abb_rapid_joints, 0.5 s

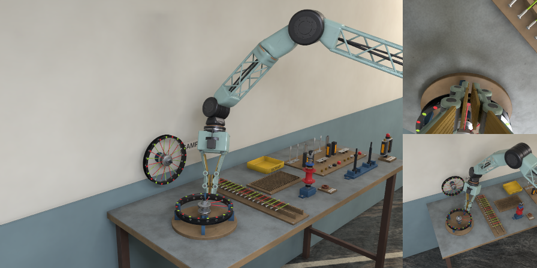R joints 17 65 73 31 51 57, 953 -139 69, 3 41 -91, -100 8 1, 5. Torso joints 260. Base. Camera 802 1319 733, 12 -95 -28, -99 -12 0
MoveAbsJ [16.8,65.1,73.4,30.6,51.3,56.6], vmax, fine, tool0;
g_MoveTo 5.3;
Set_torso [259.6];
Set_base [0.0,0.0,0.0];

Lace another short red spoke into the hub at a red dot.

g_MoveTo 20.3;
